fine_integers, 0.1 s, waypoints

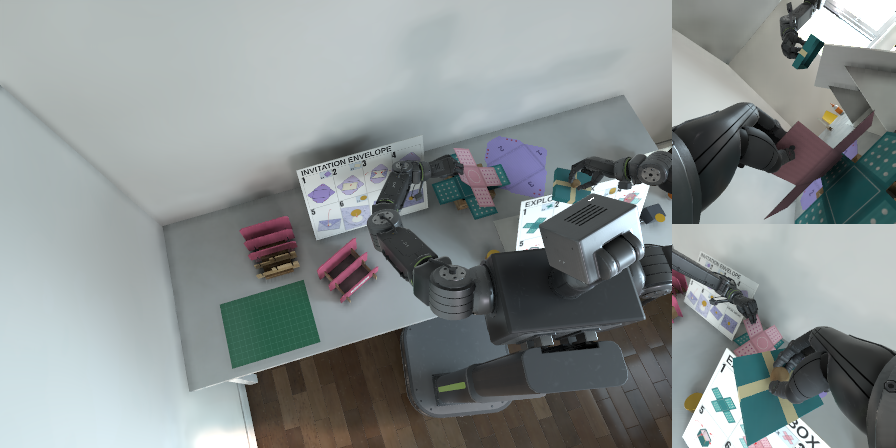R 390 -239 345, -17 37 -91, 90 44 0, 15, tips 12 24 104, 20 51 105, 4 53 104, -8 36 47, -19 35 43. L 543 30 178, 13 -73 -67, 2 67 -74, 0, tips 12 -35 103, 18 -43 104, 5 -41 105, -9 -36 47, -18 -36 42. Base. Camera -131 428 1556, 36 2 -93, -9 -99 -5
38960,-23857,34504,-14705,-23468,-3195,1543,1198,2377,10429,1993,5059,10507,437,5301,10443,-812,3622,4680,-1852,3498,4269,54280,3038,17783,-574,27591,-12193,0,1206,-3450,10313,1802,-4278,10385,501,-4057,10459,-887,-3582,4655,-1849,-3557,4236,0,0,0

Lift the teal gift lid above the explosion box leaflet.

38935,-23880,34506,-14656,-23524,-3193,0,1280,4304,9821,1843,4242,10169,434,4219,9952,-819,3639,4674,-1827,3500,4264,54013,4486,11777,-825,28930,-8861,0,1116,-5952,8915,1590,-2866,9666,296,-2302,9109,-810,-3516,4722,-1816,-3555,4233,19,-90,-9
